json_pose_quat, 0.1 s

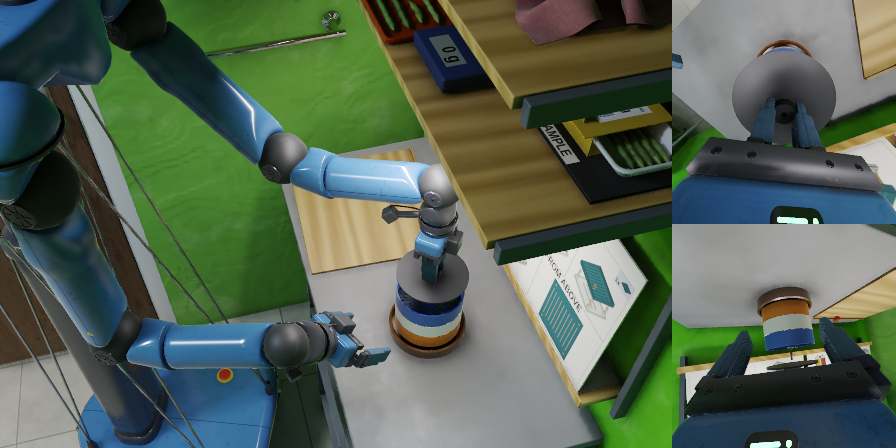R 520 -118 135, 51 55 -66, -73 68 0, 94. L 642 5 198, 0 0 -100, 35 94 0, 27. Base. Camera 599 -849 1258, -11 67 -74, 99 12 -4
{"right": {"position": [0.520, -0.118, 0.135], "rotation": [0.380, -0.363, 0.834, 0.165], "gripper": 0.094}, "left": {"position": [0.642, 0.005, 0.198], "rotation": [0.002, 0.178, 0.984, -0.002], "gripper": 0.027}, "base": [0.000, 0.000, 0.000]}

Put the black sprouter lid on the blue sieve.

{"left": {"position": [0.642, 0.005, 0.194], "rotation": [0.003, 0.178, 0.984, -0.001], "gripper": 0.000}}
